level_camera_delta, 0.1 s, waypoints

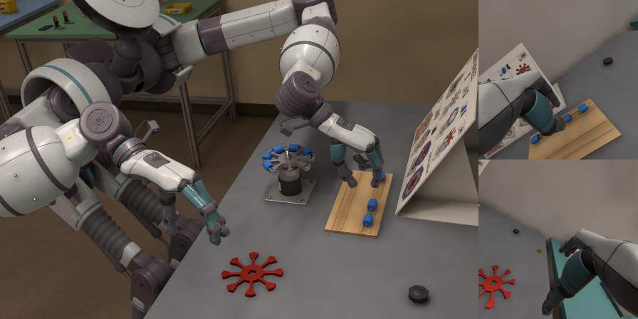R -164 613 814, 20 94 -26, 73 -32 -60, 119, tips 21 -14 152, 30 130 154, 6 130 155. L 196 724 1079, 17 98 -7, -89 18 41, 17, tips 21 -32 153, 23 -84 155, 8 -54 93. Camera 815, -6 50 86, 99 13 0

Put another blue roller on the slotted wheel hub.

R500500500500500500500t500500500m500500500 L518527504499486503499t500501500i499500500m500500500
